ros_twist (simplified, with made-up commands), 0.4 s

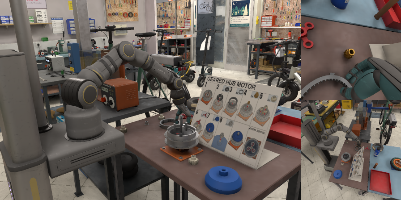R 572 24 17, -22 33 -92, 52 -76 -40, 20, tips 13 23 104, 18 55 105, 3 56 106. Base. Camera -260 -860 520, 57 77 -29, 80 -60 -4

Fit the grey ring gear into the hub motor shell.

twist: {linear: {x: 0.000, y: 0.000, z: 0.000}, angular: {x: 0.00, y: 0.00, z: 0.00}}
gripper: {position: 0.004}
thumb: {thumb_x: 0.007, thumb_y: 0.052, thumb_z: -0.010}
index: {index_x: 0.000, index_y: -0.005, index_z: 0.001}
middle: {middle_x: 0.000, middle_y: 0.000, middle_z: 0.000}
cmd_vel: {linear: {x: 0.000, y: 0.000}, angular: {z: 0.000}}
